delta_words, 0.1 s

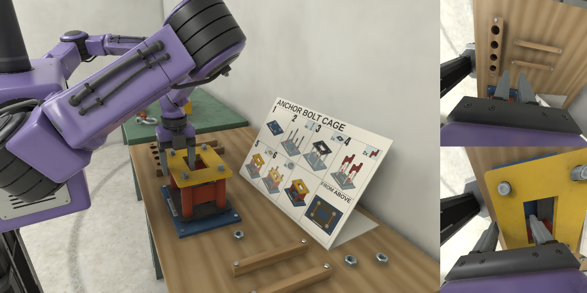R -121 396 699, 0 100 0, 93 0 37, 66. L -172 326 1018, 0 100 0, 93 0 37, 20. Base. Camera 538, 0 43 90, 100 1 0

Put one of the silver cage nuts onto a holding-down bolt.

R right 8 up 43 near 7 ccw 3 L right 0 B500500500
